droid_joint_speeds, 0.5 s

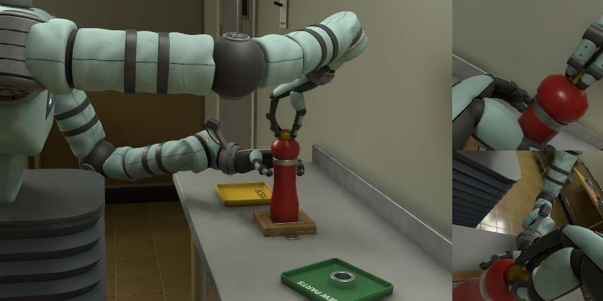R joints 90 28 -60 55 158 -120 -47, 526 -26 189, 0 0 -100, -73 68 0, 17, tips 13 24 104, 20 53 106, 5 54 105. L joints 24 19 -32 105 16 -26 107, 525 -19 111, 26 -96 -12, -97 -26 0, 54, tips 13 -6 104, 20 -72 106, 5 -73 105. Torso joints 227. Base. Camera 206 -1168 428, 17 96 -23, 98 -18 0

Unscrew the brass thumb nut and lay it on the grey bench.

[-0.27, 0.37, 0.17, 0.79, -0.83, 1.01, 0.87, 0.68, -0.001, -0.030, 0.007, 0.001, 0.024, 0.004, 0.000, 0.019, 0.005, 0.00, 0.00, 0.00, 0.00, 0.00, 0.00, 0.00, 0.33, 0.000, 0.000, 0.000, 0.000, 0.000, 0.000, 0.000, 0.000, 0.000, -0.001, 0.000, 0.000, 0.000]
